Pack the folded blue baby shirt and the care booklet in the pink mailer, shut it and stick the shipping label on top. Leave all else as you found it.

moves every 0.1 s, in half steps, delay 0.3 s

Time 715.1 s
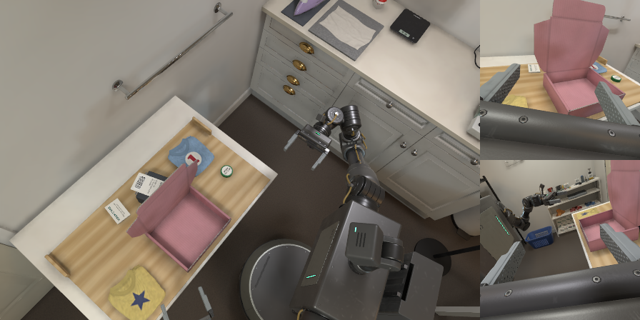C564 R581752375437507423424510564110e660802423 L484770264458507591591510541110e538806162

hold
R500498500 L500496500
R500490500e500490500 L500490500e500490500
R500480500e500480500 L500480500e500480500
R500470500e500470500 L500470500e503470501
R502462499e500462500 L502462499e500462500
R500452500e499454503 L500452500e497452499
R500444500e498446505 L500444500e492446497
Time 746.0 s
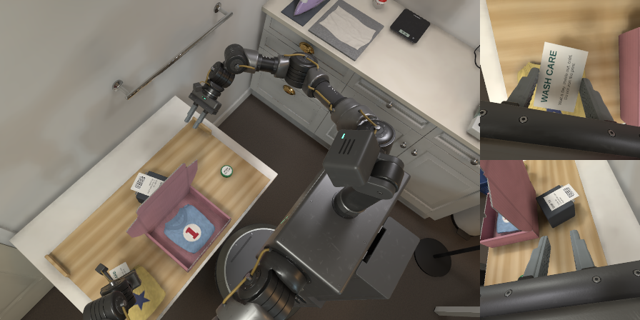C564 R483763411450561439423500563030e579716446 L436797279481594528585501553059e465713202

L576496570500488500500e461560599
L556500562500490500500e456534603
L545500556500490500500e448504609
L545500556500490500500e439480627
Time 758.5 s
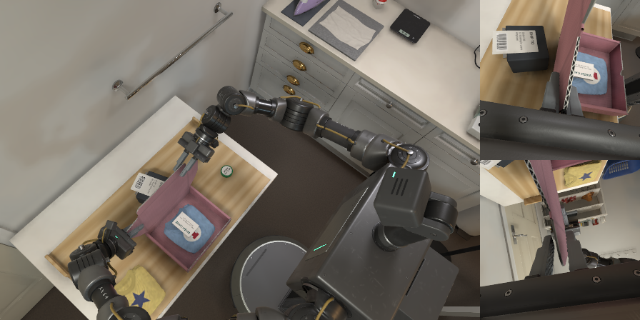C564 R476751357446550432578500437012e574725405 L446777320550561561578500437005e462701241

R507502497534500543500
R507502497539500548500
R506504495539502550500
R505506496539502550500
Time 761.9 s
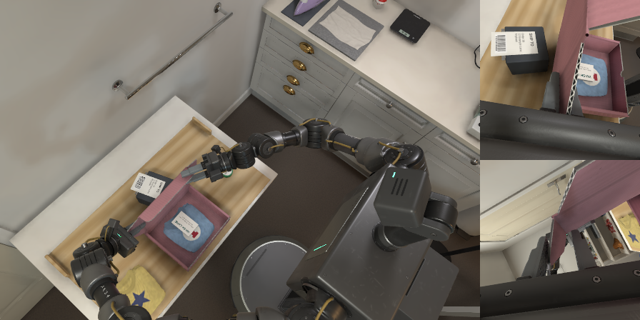C564 R481753355409516463525595480033e602754406 L447778322550561561578500437005e463701241

R552478526495496489500 L483500479
R552480526511490495500 L484500481
R545484520529482504500 L489498486
R538492519545474511500 L494500492
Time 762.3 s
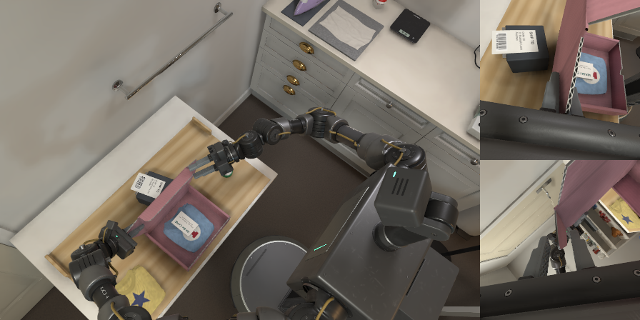C564 R489750359412526460539587469029e605747413 L446777320550561561578500437005e463701241

R535498521554470516500
R529502524558468519500
R526506525556466520500
R520512528556464520500
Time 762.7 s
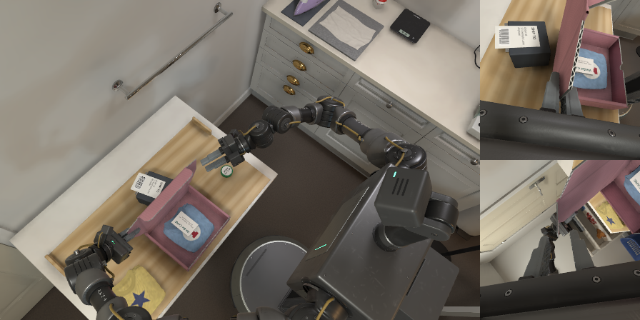C564 R498747363416532456541591488029e611740421 L443777317550561561578500437005e463701241

R517514532557464521500
R512520530555464522500
R507522532555462522500
R501524530552460521500
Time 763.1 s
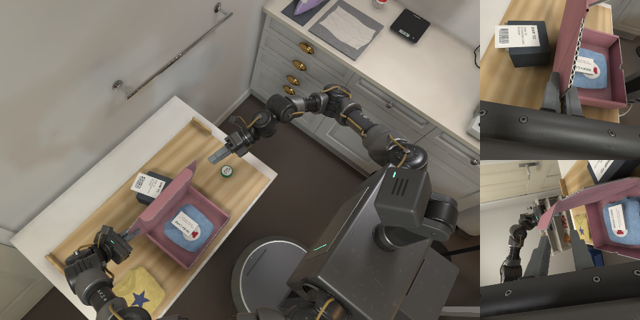C564 R503748369422539451526591533029e614731427 L443778316550561561578500437005e463701241

R499526529552458521500
R492530526551458522500
R487532524550456525500
R482532522547454524500
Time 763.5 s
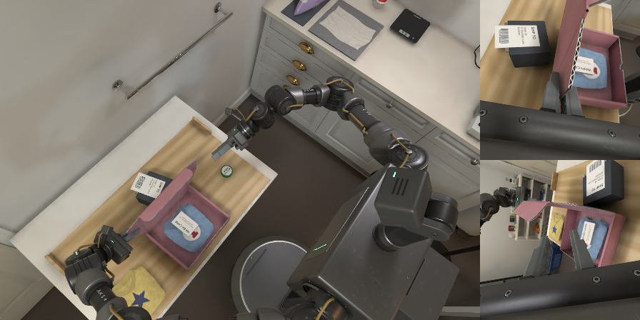C564 R505752375429547448499573568029e613725430 L443778317550561561578500437005e463701241

R476534520545452525500
R470534512543452526500
R466534508540452527500
R463528502534454526500
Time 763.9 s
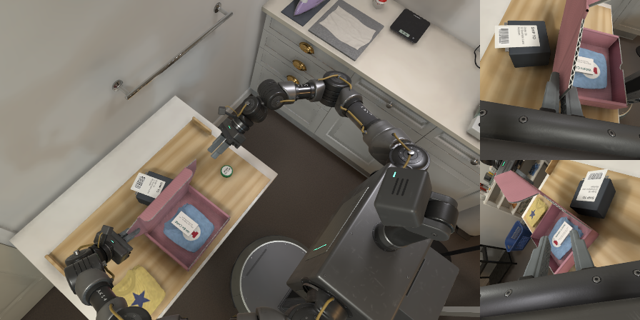C564 R503758380437555445466544583029e608719430 L443778317550561561578500437005e463701241

R463524498528458522500
R473516495520470515500
R483510497513482509500
R493504499507492505500
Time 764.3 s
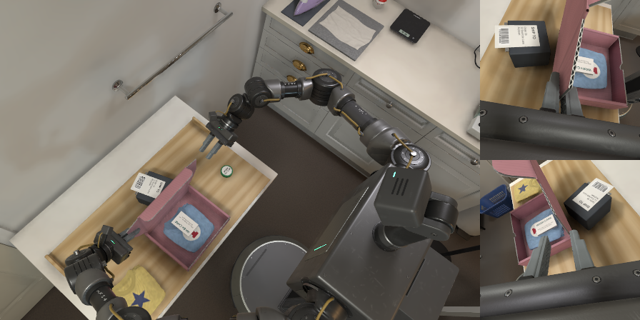C564 R496765382446560441434513574029e596714427 L443778317550561561578500437005e463701241

hold
hold
hold
hold
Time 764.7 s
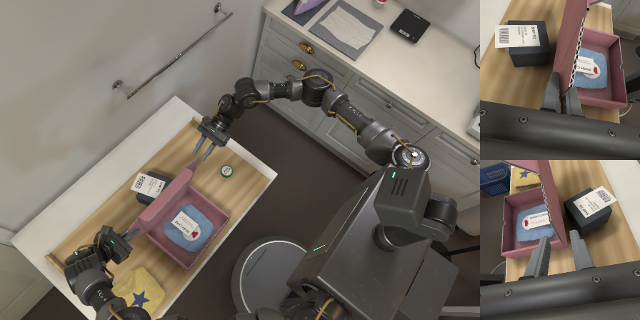C564 R492767381450562439422500563029e589711423 L443778316550561561578500437005e463701241

R504502494501498502500
R506502488502496504500
R501508484 L499500498501498502500
R491514482
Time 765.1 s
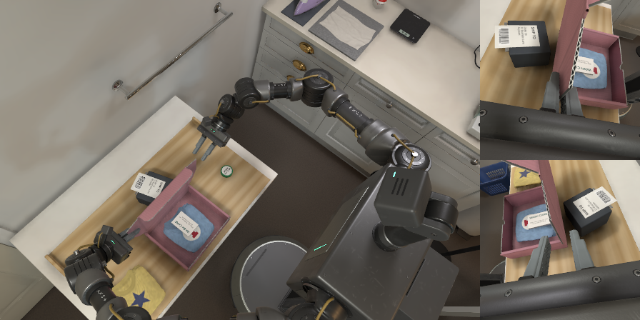C564 R492767381450562439422499563029e589711423 L443778317550561561578500437005e463701241

R481526474
R474530468500500500478 L499500498
R473534466 L499500498501498502500
R476530469
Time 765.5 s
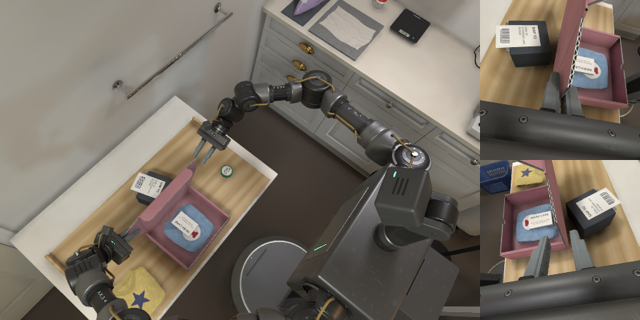C564 R491769378450561439421498562029e589712422 L443778316549561562578501438005e463701240

R482522476
R487514482500502500500 L502498499500498500500
R496510491500512500500 L504500498500488500500
R502504495500524500500 L505502496500476500500
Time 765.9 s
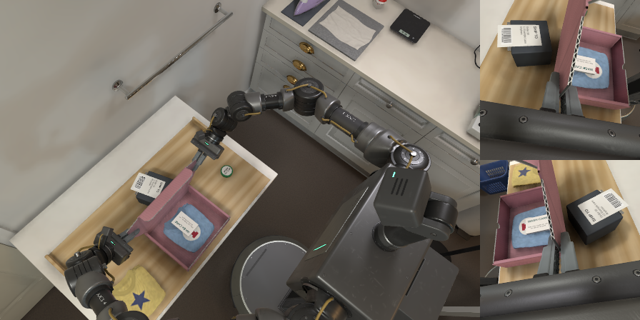C564 R486776371451561438421498561005e583716417 L443778316548562563579501438005e463701239

R508500494500540500500 L508500494502460499500
R508498489500552500500 L511498495503448501500
R507498488499558503500 L513496494503440501500
R506496488499562503500 L512496497502438499500
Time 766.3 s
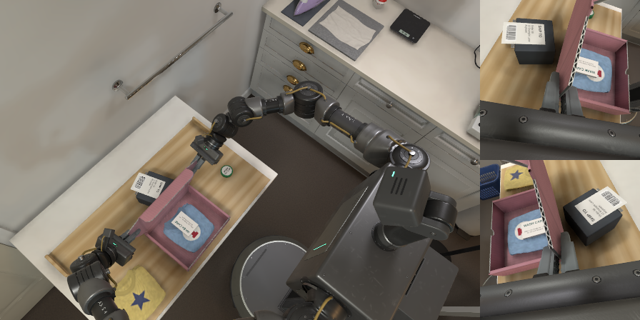C564 R485778370444562444428498570005e584719417 L443778316541562567585501448005e463702233

R504498489498562501500 L512498501502440499500
R501500488498560501500e495532480 L511500504502440499500
R500502487498560501500 L512500503502438499500
R499500485499560503500 L512500503502438499500
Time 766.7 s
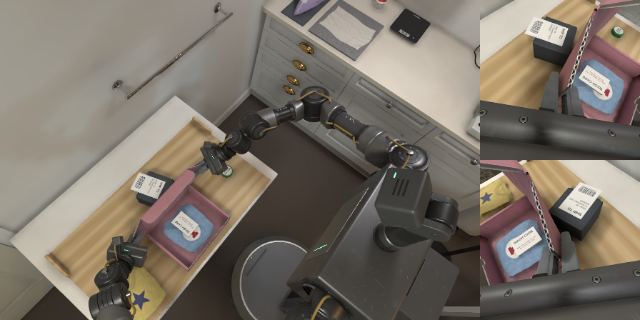C564 R487777368426561471462498592007e592728419 L446778315511561578599502485007e468706213

R498500483501560502500 L513500505502440499500
R497500484500562500500 L512500507502440499500
R496500487498562501500 L511500510502440499500
R494502487498560501500 L511502510502440499500
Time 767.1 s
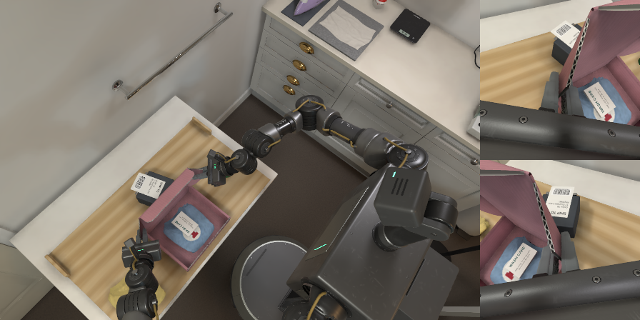C564 R487777366420560502502499600006e590735414 L448778315478561576596501527006e472708205

R492500488500560500500 L512502512502440499500e482526564
R493500486500560500500 L512502512500442500500
R494500487500550500500 L510500511500452500500
R496500491500536500500 L507500510500464500500
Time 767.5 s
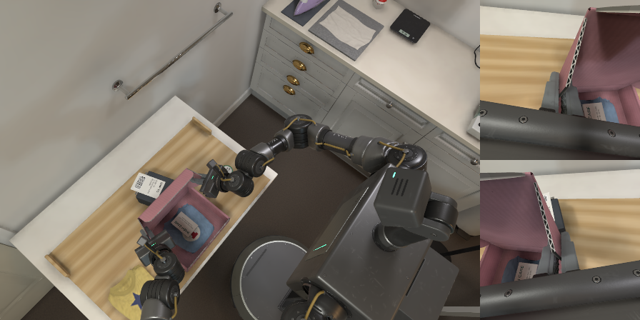C564 R487778364428560534542500591006e582744399 L449778316449560561577500564005e471713209

R497500495502520499500 L503500505500480500500
R500500496502506499528 L500502504498494501528
R502500499502488499500 L500504500498512501500e504494476
R503500501500472500500 L499502498498528501500e510488446
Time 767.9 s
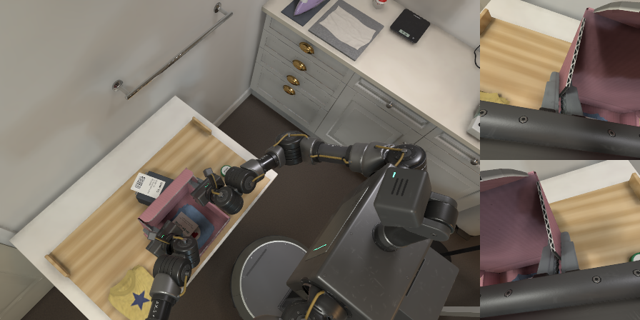C564 R486778362442561554568500573005e574748384 L451777317433560544554499584005e468718224

R503498505500458500540 L497500493498542501540
R503500507502446499534 L493498495500554500533
R505500511502438499540e544458596 L490496494501564502540
R504500513500434500533e546444600 L490498494501566502532
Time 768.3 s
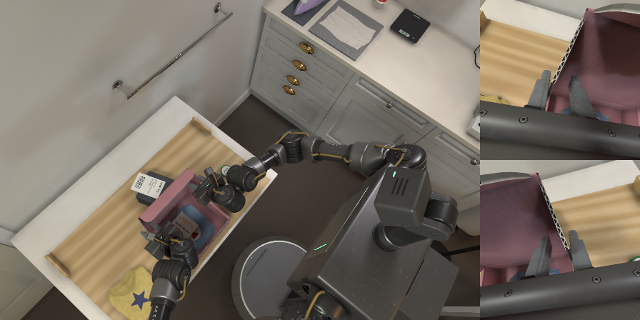C564 R486778362436560548560500580034e575748386 L451778317438560550562500578035e469717221

R501502511500432500522e544440592 L492502497501568502521
R494504505501430502500 L496504506503570501500
R488504499499430503500 L499504512504570500500
R488504497498430505500 L501506511504570500500
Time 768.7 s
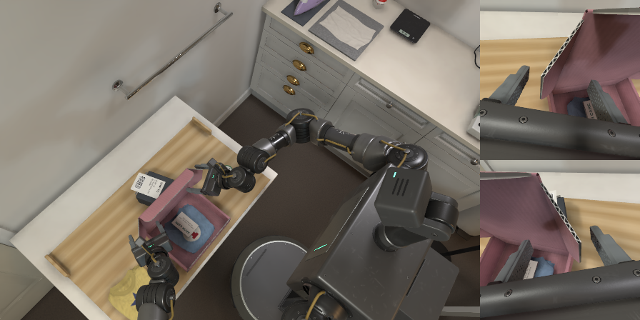C564 R487777364422560518522499597091e583740404 L449778316463560571589501546091e472712208

R489506496498430505500 L503506510504570500500
R492506497498432505500 L504506509504568500500
R489506496500434504500 L505508511504564498500
R488508494500440504500 L506510513504558498500
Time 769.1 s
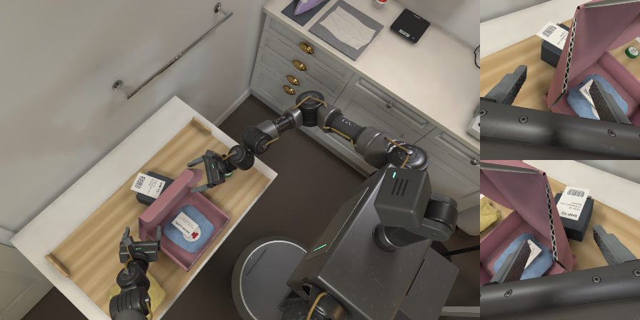C564 R485779364421558480475499597091e590731416 L448779317500558582600501499092e471710208

R489508492499456503500 L506506513502542499500
L505504506500522500500
L504500500
R504498498500500500500
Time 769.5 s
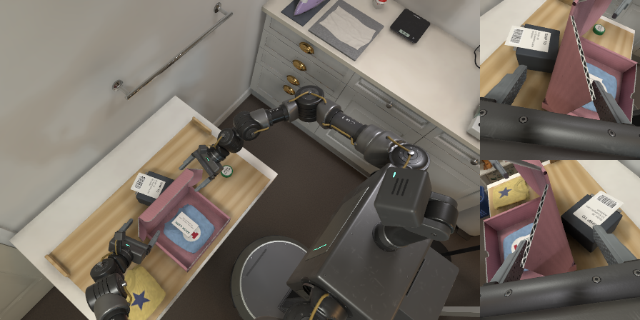C564 R483780363435556449437498578091e587725417 L449780320534556576591502458092e467709221

hold
hold
hold
hold
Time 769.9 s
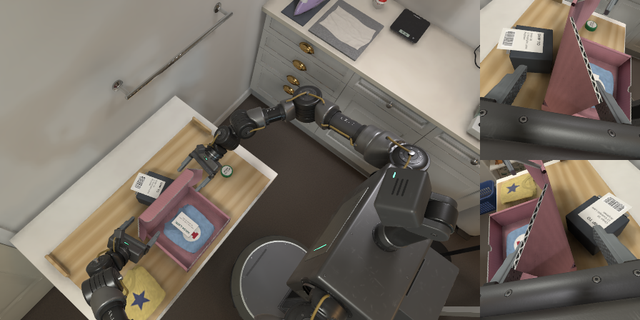C564 R483780362438556445433498574091e585724416 L450781320538556574588502453092e465709226

L500500500
hold
hold
hold
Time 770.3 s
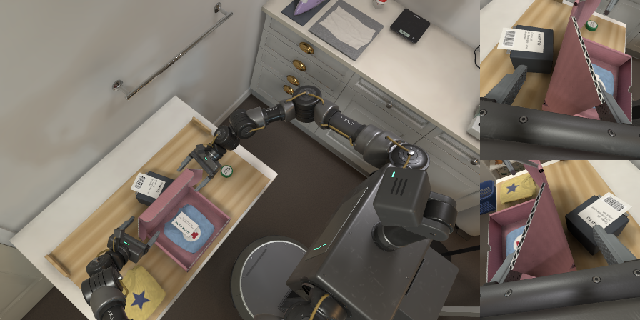C564 R483781362438556445433498574091e585724415 L450781320538556574588501453092e465709226

R495494489497502504496 L506494508504502500496
R491488478497502508492 L516490515508502498491
R489490468 L523490520508502498500
R488496466499500503493 L527496520504500498486
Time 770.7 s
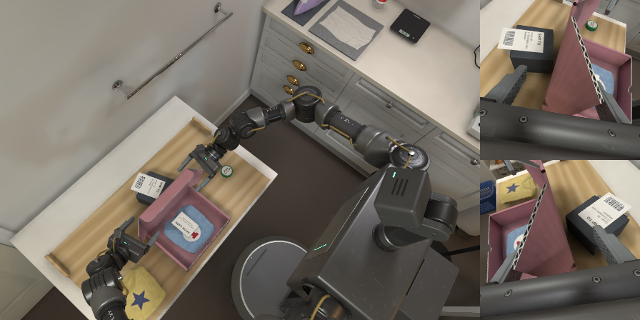C564 R483781362438556445433498574091e585724415 L450781320538556574588502453092e465709226

R485500465 L531498523
R485500465500500500495 L531502523500500500495
R485500469 L526502523
R488500475 L523502520
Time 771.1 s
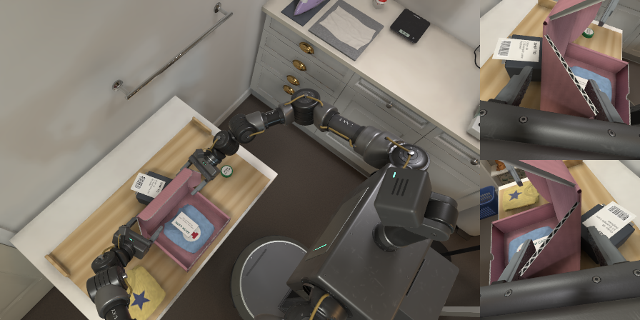C564 R480779356435553445434497575076e584726414 L454779324539552576588503453077e466710226

R497502479503500505500 L520502508504500503500
R508504480503500512500 L522502496510500506500
R520506477510500522500 L527506487519500515500
R527510474517500527500 L533510480525502524500
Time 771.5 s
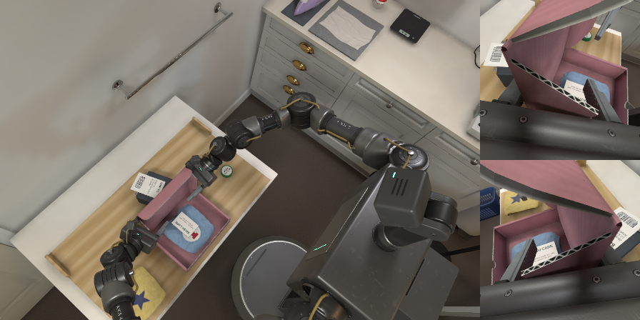C564 R478779351435552445434496575072e580727410 L459779328539552576588503453073e466711227

R531518472521500530500 L535518476525502528500e517512452
R531524472521500530503 L534524475522500527500e519514456
R531530476521502525500 L533528475519498526500
R531534481521502521500 L528534475514498524503
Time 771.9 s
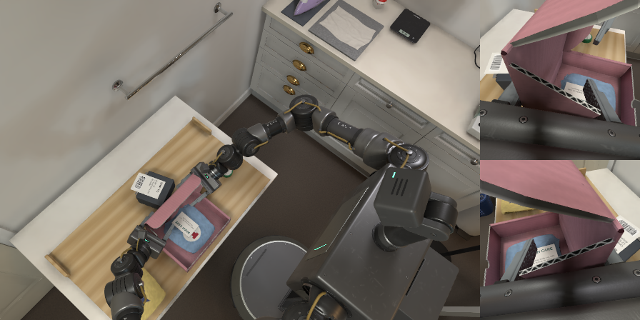C564 R482780346428546449435480574072e584732411 L464781325534546582586520453073e468714220

R526536485519502517500 L525538477510498522500
R524540486518504514500 L521540479510498520500
R521542488517504512500 L518542482511498519500
R517542490517504512500 L515544484509496518500
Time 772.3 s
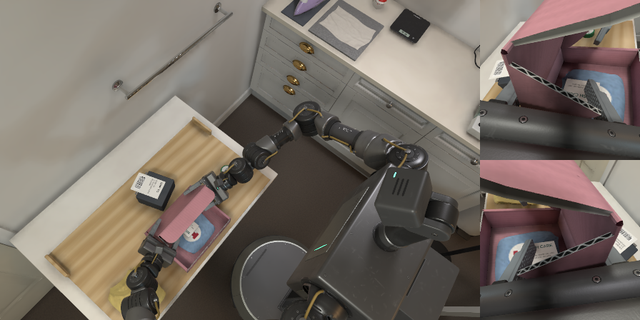C564 R488786342420540455441459569075e590740410 L470786320526541588581541457076e471717212

R514538493515502513500 L509540487508496516500
R510532497511504510500 L506534490506496513500
R504520500 L502522495
R500510500503502501500 L502512499499498503500
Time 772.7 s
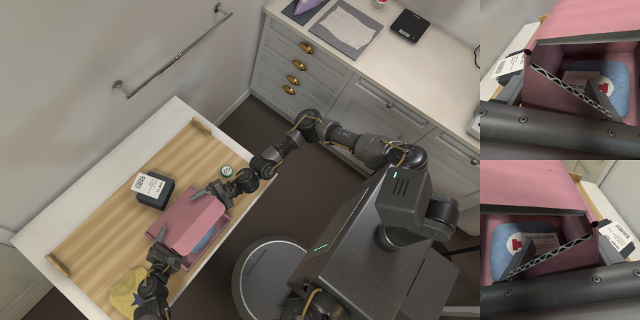C564 R492793339416538462446446565075e594747407 L473793316519537591575554462076e474722209

hold
hold
R498500501
R507496505499500498508 L499502498
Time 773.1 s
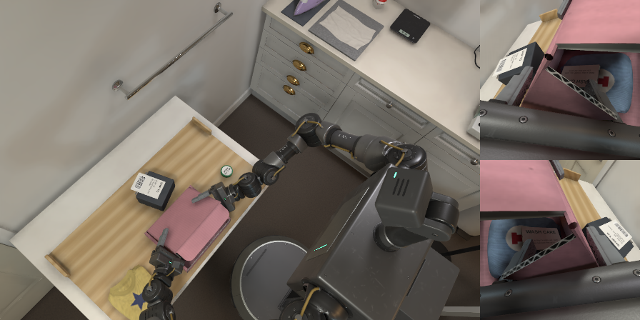C564 R493797339414536464449441563075e596750405 L474797315516536592572559464076e476725208

R521488512 L497500495499500498500
R545478520 L497498488
R567468528 L498496486
R581464534 L501496488
R584462537 L501496493
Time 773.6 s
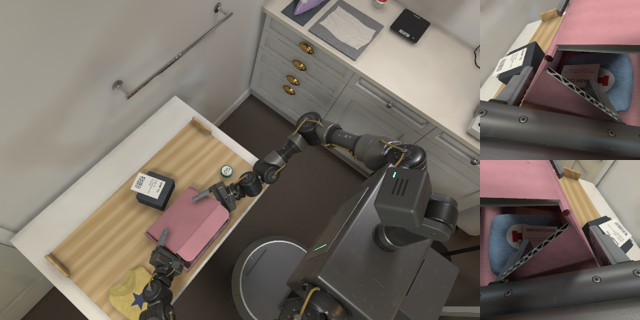C564 R495796340414537464449441563083e598750407 L474797315516536592572559464076e476725208

R576466532498500492500
R560472524495498476500
R543464506496496464500e479410548
R531438485501494462500
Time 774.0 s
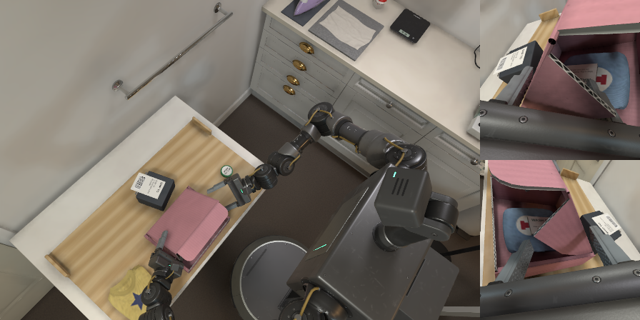C564 R510789346414537464449441563083e610746417 L474796313516536592573559464076e476724206

R518416463508494470467
R503408445512496483500
R487416431514498493500
R470426419517498498500
